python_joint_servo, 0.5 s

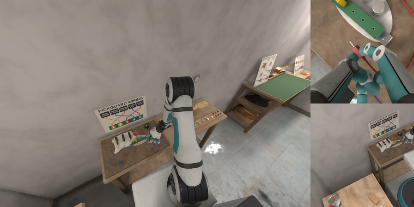R joints 16 38 128 69 35 22, 468 25 911, 14 52 -85, -18 -83 -53, 38, tips 0 28 101, 8 -6 147, 16 21 108, -16 22 108, -14 -4 149. Torso joints 788. Base. Camera 21 154 1742, 69 -28 -67, -38 -93 0
arm.servo_j([0.275, 0.671, 2.226, 1.197, 0.612, 0.391])
arm.gripper.move(0.038)
arm.move_thumb(0.000, 0.028, 0.101)
arm.move_index(0.008, -0.006, 0.147)
arm.move_middle(0.016, 0.021, 0.108)
arm.move_ring(-0.016, 0.022, 0.108)
arm.move_little(-0.014, -0.004, 0.149)
torso.move(0.788)
base.move(0.000, 0.000, 0.000)

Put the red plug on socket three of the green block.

arm.servo_j([0.317, 0.643, 2.268, 1.272, 0.692, -0.220])
arm.move_thumb(0.000, 0.028, 0.100)
arm.move_index(-0.006, -0.004, 0.139)
arm.move_middle(0.016, 0.022, 0.108)
arm.move_little(0.003, -0.002, 0.140)
